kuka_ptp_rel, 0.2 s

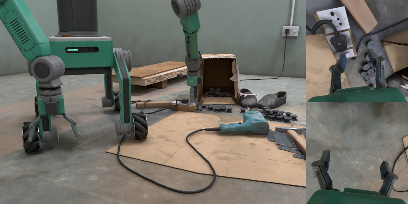R joints 51 -4 36 42 93 29 -116, 384 -111 99, 0 0 -100, 0 100 0, 116. L joints 20 23 -11 57 -33 34 78, -109 591 68, -16 13 -98, -76 62 20, 57. Torso joints 6. Base. Camera 1261 -62 418, -93 28 -24, 29 96 0

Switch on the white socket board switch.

R: PTP_REL {A1 0.03, A2 -0.01, A3 -0.03, A4 0.05, A5 -0.03, A6 0.01, A7 0.08}
L: PTP_REL {A1 -0.97, A2 0.03, A3 0.45, A4 -1.91, A5 -0.62, A6 -0.92, A7 0.82}
